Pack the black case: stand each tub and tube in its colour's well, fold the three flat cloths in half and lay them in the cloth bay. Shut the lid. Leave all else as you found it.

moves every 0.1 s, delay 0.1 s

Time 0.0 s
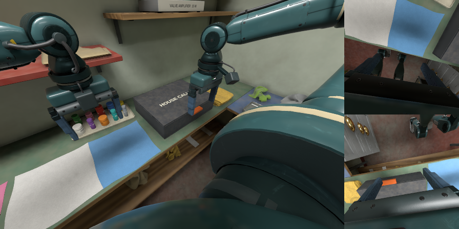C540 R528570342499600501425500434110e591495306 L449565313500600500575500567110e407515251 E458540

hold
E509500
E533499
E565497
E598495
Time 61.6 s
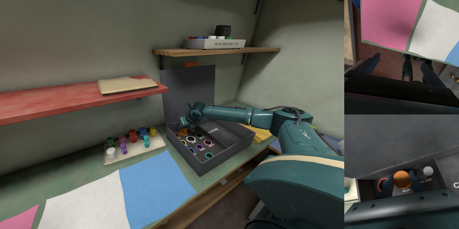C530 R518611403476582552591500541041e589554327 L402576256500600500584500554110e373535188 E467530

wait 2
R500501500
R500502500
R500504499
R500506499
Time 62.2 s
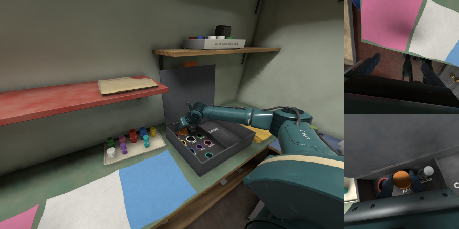C530 R518612403476582552591500541041e589555327 L402576256500600500584500554110e373535188 E467530

R500507500
R500507500
R500505500
R500503500
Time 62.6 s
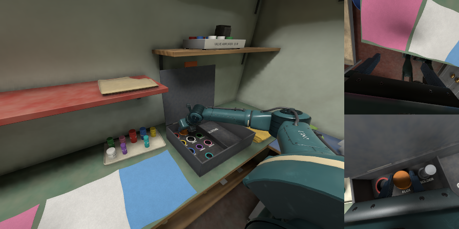C530 R518615403476582552591500541041e588555327 L402576256500600500584500554110e373535188 E467530

hold
hold
R500500500
hold
R500500500500500500510
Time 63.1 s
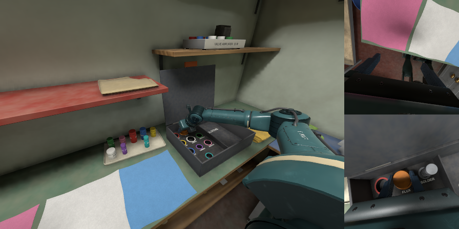C530 R518615403476582552591500541041e588556328 L402576256500600500584500554110e373535188 E467530

R500500500500500500508
hold
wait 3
R501497499
R501494498
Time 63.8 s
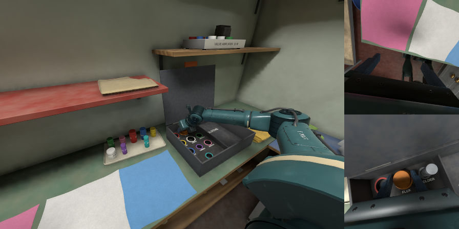C530 R518615403476582552591500541049e588555327 L402576256500600500584500554110e373535188 E467530

R502490496
R502486493
R500482489
R497479484
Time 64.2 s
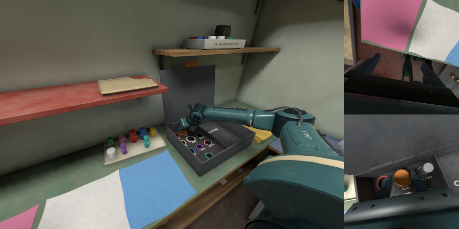C530 R518610400476582553591500541049e591553326 L402576256500600500584500554110e373535188 E467530

R492478479
R487479474
R481483471
R476486471500500500497e492496506
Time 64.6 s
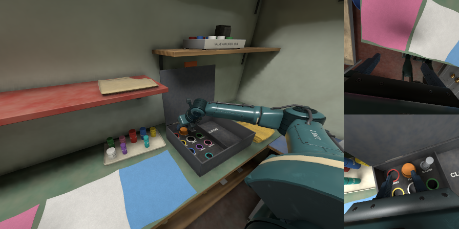C530 R514601390476582553591500541049e593552325 L402576256500600500584500554110e373535188 E467530

R470491472e486498510
R468496474e480500513
R464500477e475504515
R462502479e471506516
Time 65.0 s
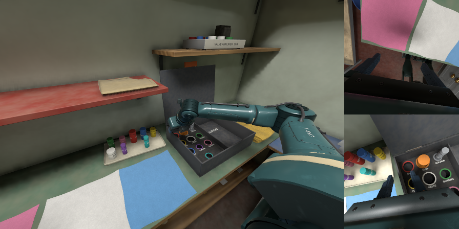C530 R501597378476582553591500541046e585552330 L402576256500600500584500554110e373535188 E467530

R461504482
R460505484
R459507486
R459507488
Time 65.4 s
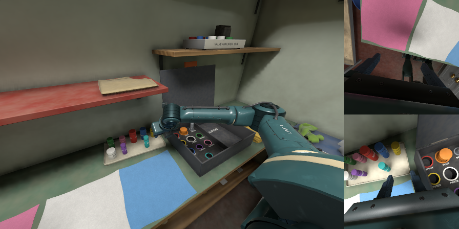C530 R483599371476582552591500541046e569555337 L402576256500600500584500554110e373535188 E467530

R458507489
R459506491
R462506496
R466506502
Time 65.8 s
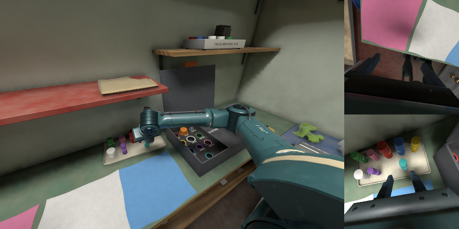C530 R465602367476582552591500541046e551558340 L402576256500600500584500554110e373535188 E467530

R472506512
R477506520
R482505525
R486504526
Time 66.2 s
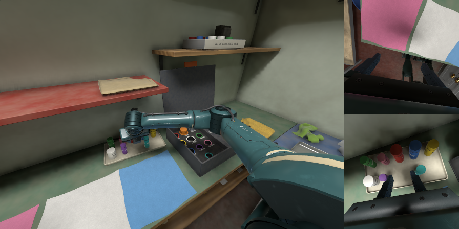C530 R453605373477582552591500541046e540559340 L402576256500600500584500554110e373535188 E467530

R490503523
R493502518
R495501512
R497500506
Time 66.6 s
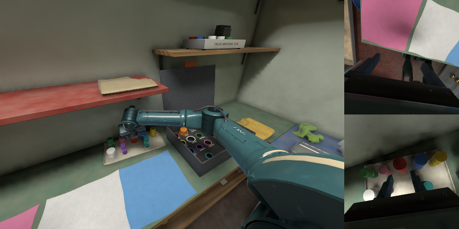C530 R449607382476582552591500541046e535559339 L402576256500600500584500554110e373535188 E467530

R499500503
hold
R500500500
hold
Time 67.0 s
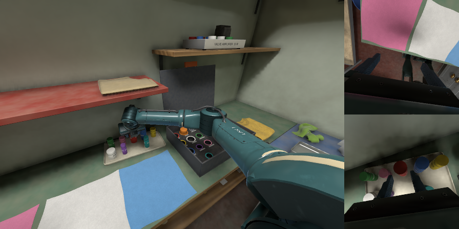C530 R448607383476582552591500541046e535559339 L402576256500600500584500554110e373535188 E467530

hold
R499501502
R498502505
R497503508
R496504510
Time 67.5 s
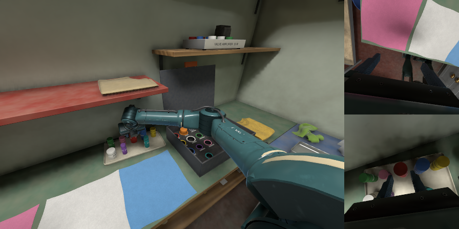C530 R447607385476582552591500541046e534560339 L402576256500600500584500554110e373535188 E467530

R495505511
R494505511
R496503509
R497502506
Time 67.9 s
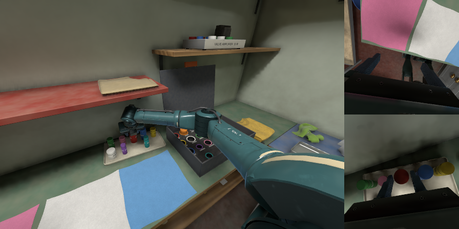C530 R445609390476582552591500541046e530560338 L402576256500600500584500554110e373535188 E467530

hold
hold
hold
R501500500500500500494
hold
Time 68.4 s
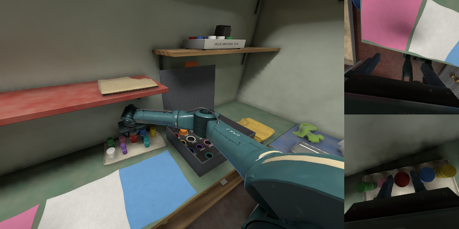C530 R445610390476582552591500541046e530561338 L402576256500600500584500554110e373535188 E467530

hold
R500500500500500500494
hold
R500500500500500500494
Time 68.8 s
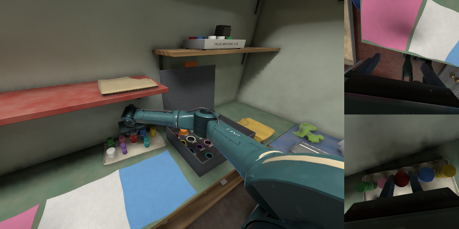C530 R445610390476582552591500541036e530561338 L402576256500600500584500554110e373535188 E467530

hold
R500500500500500499494
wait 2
R500499500
R500497500
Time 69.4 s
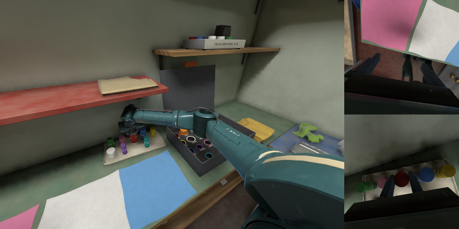C530 R445610390477582552591500541036e529560338 L402576256500600500584500554110e373535188 E467530

R501493498e502493502
R502491494
R506492488
R509494482
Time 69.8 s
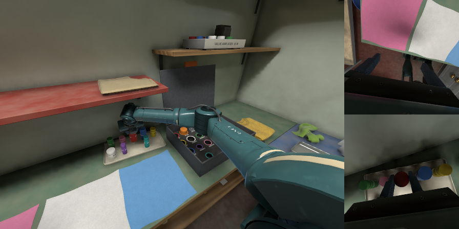C530 R447606387477582552591500541036e532558339 L402576256500600500584500554110e373535188 E467530

R511495476
R513496471
R515497468500500500500
R516496467
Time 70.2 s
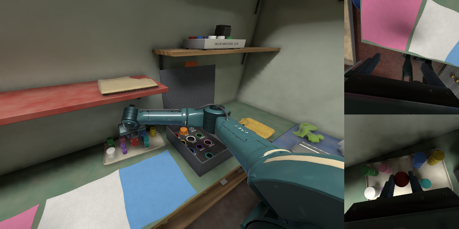C530 R452604375476582553591500541036e540558340 L402576256500600500584500554110e373535188 E467530

R518494468
R520493470
R524491475
R528489480
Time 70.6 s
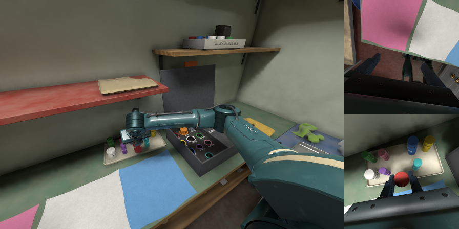C530 R461601362476582553591500541036e549557340 L402576256500600500584500554110e373535188 E467530

R534486487
R538484493
R541484497
R541484499
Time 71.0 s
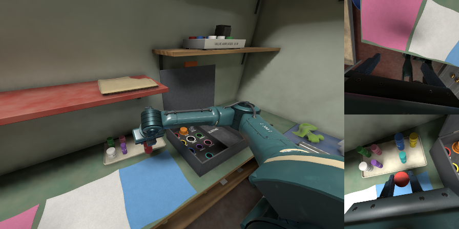C530 R477594358476582553591500541036e565554338 L402576256500600500584500554110e373535188 E467530

R541483503
R540483507
R539485512499499500500
R537487516499498500500
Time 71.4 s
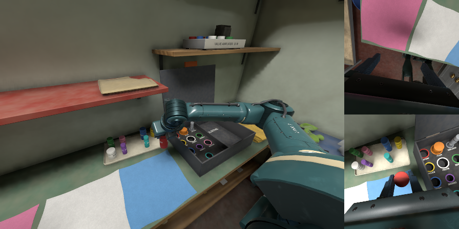C530 R495587361476582552591500542036e583550331 L402576256500600500584500554110e373535188 E467530

R535490521500497500500
R533494525500495500500
R530499527500494500500
R526502528501493500500
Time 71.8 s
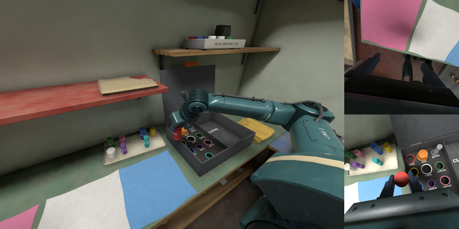C530 R509585371472582550587500548036e596548322 L402576256500600500584500554110e373535188 E467530

R517508526500493500500
R509514523500493500500
R500520520500493500500
R493523518500493500500
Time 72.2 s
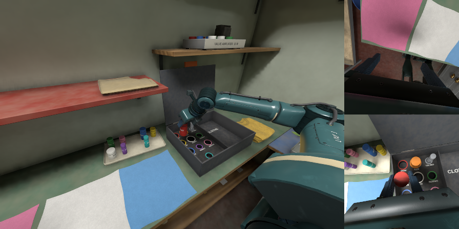C530 R514590381467582546582500558036e598548320 L402576256500600500584500554110e373535188 E467530

R490522515501494500500e490502509
R492519512501495500500
R494513508500497500500
R496509505500498500500
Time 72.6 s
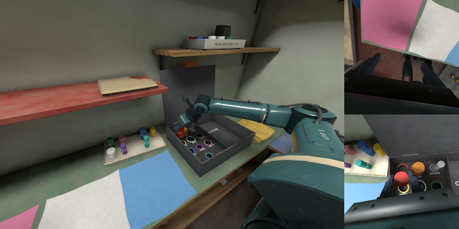C530 R510599387463582544577500564036e595550323 L402576256500600500584500554110e373535188 E467530

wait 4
R500500500
hold
hold
R498500502
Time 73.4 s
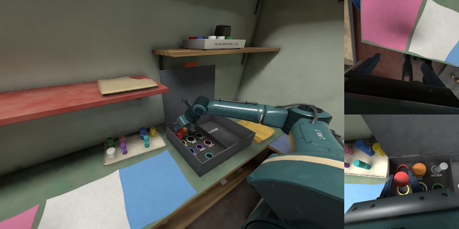C530 R510600388463582544576500565036e594550324 L402576256500600500584500554110e373535188 E467530

R496501505
R493502509
R490503512
R489503512
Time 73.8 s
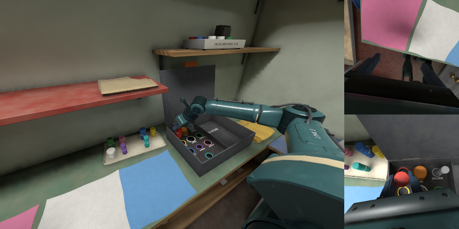C530 R507601391463582544576500565036e591551326 L402576256500600500584500554110e373535188 E467530

R491503511
R494502507
R497502504
R499501502500500500500
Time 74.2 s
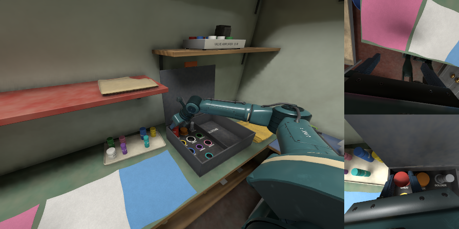C530 R504602395463582544576500565036e587552329 L402576256500600500584500554110e373535188 E467530

hold
hold
R500500499
R500501499
R500503500
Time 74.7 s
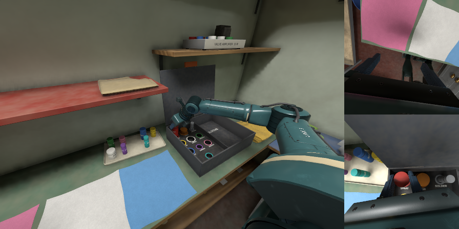C530 R504603395463582544576500565036e587553329 L402576256500600500584500554110e373535188 E467530

R500504500
R500504499
hold
R500501500
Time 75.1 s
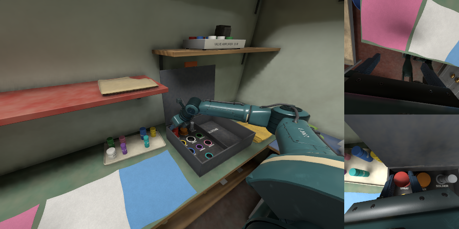C530 R504604394463582544576500565036e587553329 L402576256500600500584500554110e373535188 E467530

hold
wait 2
R500501500
R500502500
R500504500
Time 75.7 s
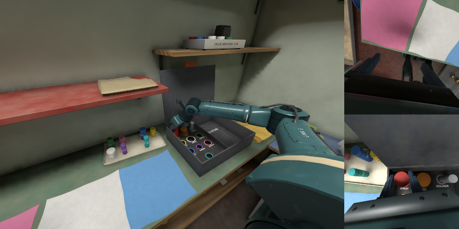C530 R504605395463582544576500565036e587553329 L402576256500600500584500554110e373535188 E467530

R500506500
R501507500
R501507500
R500505500
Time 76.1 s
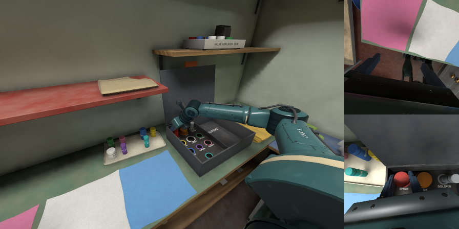C530 R504608395463582544576500565036e587554329 L402576256500600500584500554110e373535188 E467530

R500502500
R500501500
hold
hold
hold
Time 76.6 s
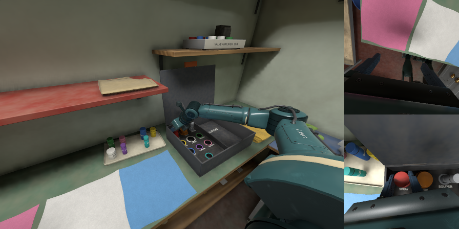C530 R504608395463582544576500565036e586554329 L402576256500600500584500554110e373535188 E467530

R500500500500500500510
R500500500500500500505
hold
hold
hold
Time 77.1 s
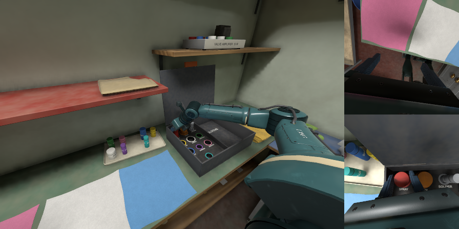C530 R504608395463582544576500565041e586554329 L402576256500600500584500554110e373535188 E467530

hold
R501497499
R502494498
R503490496
R504487495
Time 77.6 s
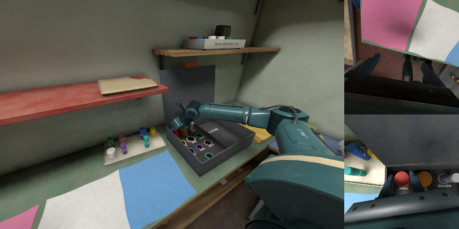C530 R505607394463582544576500565041e588553328 L402576256500600500584500554110e373535188 E467530

R506485494500502500500
R506485493500504500500
R506487492500507500500
R506491492500510500500
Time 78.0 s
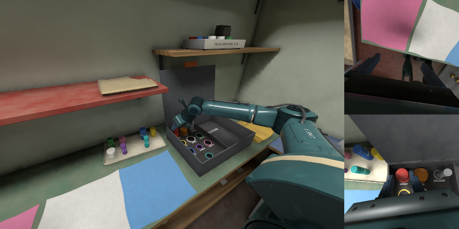C530 R507600391465582546579500561041e591551326 L402576256500600500584500554110e373535188 E467530

R506494492500513500500
R506496492500514500500
R504497491500514500500
R500498489500513500500
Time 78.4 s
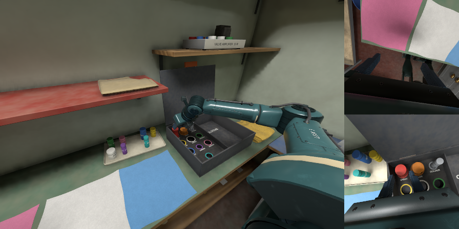C530 R510598387474582552589500545041e591551326 L402576256500600500584500554110e373535188 E467530

R491499486500510500500
R483500484500507500500
R475501482
R468502482e476502514
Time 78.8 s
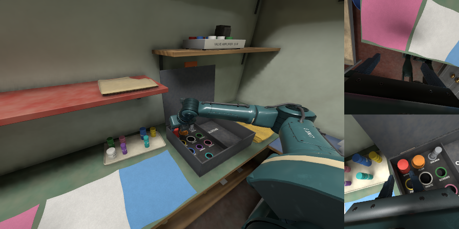C530 R505597381481582555595500532041e586553330 L402576256500600500584500554110e373535188 E467530

R465505487e471502515
R465509494
R468514504
R471516513
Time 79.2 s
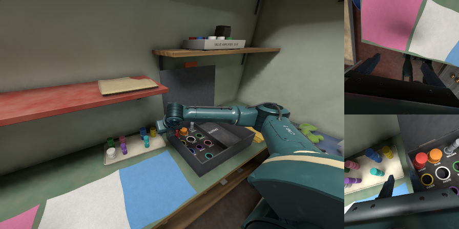C530 R489601377481582555595500532041e572555336 L402576256500600500584500554110e373535188 E467530

R475517520500500500500
R479517523
R484514524
R488511524
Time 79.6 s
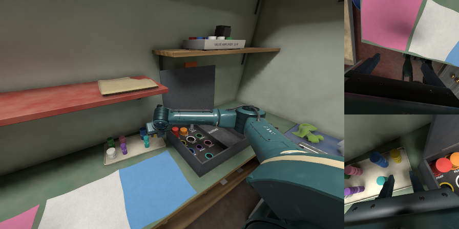C530 R479608386482582554595500532041e561559338 L402576256500600500584500554110e373535188 E467530

R491508520
R493505515
R496502510
R498501507
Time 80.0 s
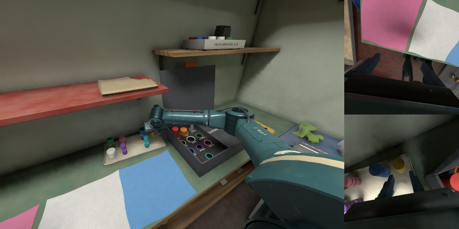C530 R475611394482582554595500532041e556560339 L402576256500600500584500554110e373535188 E467530

hold
hold
hold
R499500502500501500500
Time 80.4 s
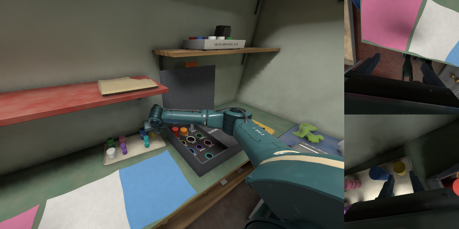C530 R475611395482582554595500532041e556560339 L402576256500600500584500554110e373535188 E467530

R498501505
R497503509500502500500
R496504513500503500500
R495505514500503500500
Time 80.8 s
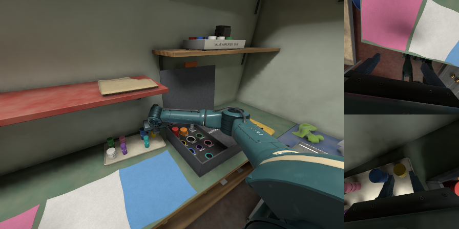C530 R474612398483582555596500529041e552561340 L402576256500600500584500554110e373535188 E467530

R495504513500503500500
R496503510500503500500
R498502507
hold
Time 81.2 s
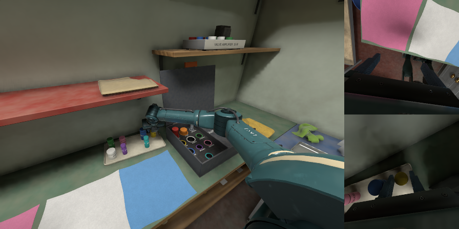C530 R472614403485582555597500525041e547561340 L402576256500600500584500554110e373535188 E467530

R500500501
hold
hold
R500500500501500500494
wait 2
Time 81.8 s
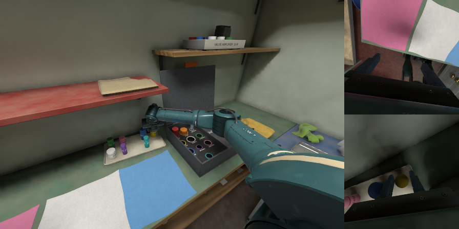C530 R472614403485582556597500525037e547561340 L402576256500600500584500554110e373535188 E467530

R500500500500500500494
hold
R500500500499500500494
hold
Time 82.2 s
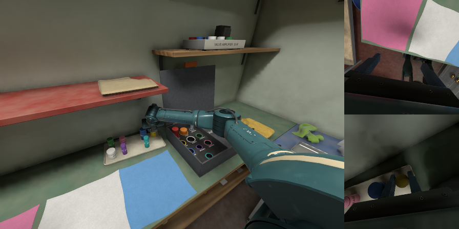C530 R472614403485582556597500525032e547561340 L402576256500600500584500554110e373535188 E467530

R500500500500500500494
hold
hold
R500498500
R500496499
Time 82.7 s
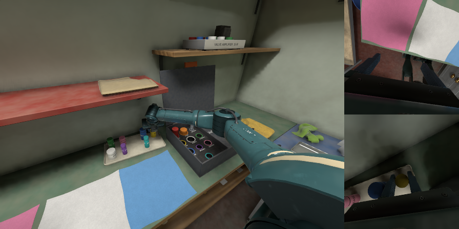C530 R472614403485582555597500525032e547561340 L402576256500600500584500554110e373535188 E467530

R501493497
R503492494
R506493489
R508494482
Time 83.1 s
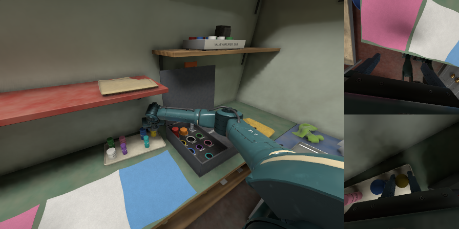C530 R473611400485582556597500525032e550560340 L402576256500600500584500554110e373535188 E467530

R511495475
R514497471e521495499
R515496468
R516493467
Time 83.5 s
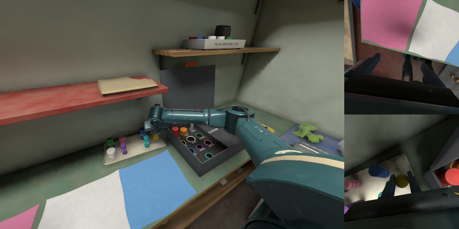C530 R479608388485582556597500525032e560558339 L402576256500600500584500554110e373535188 E467530

R516490467
R517487467
R519482468
R520479470
